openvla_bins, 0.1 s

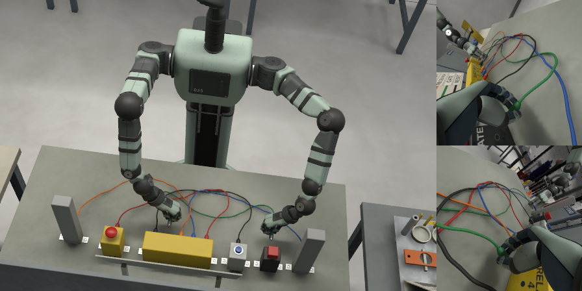R -172 263 1898, -9 71 70, 99 13 -1, 11, tips 13 26 104, 20 50 105, 5 49 105, -9 36 47. L 194 310 1892, -3 72 69, 99 9 -6, 11, tips 13 -28 104, 20 -51 105, 5 -51 105, -8 -36 47. Base. Camera 1740, 7 -60 -80

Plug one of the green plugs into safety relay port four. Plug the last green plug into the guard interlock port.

128 130 128 128 128 128 0 128 128 128 128 128 128 128 128 128 128 128 128 128 130 127 128 128 128 0 128 128 128 128 128 128 128 128 128 128 128 128 128 128 128
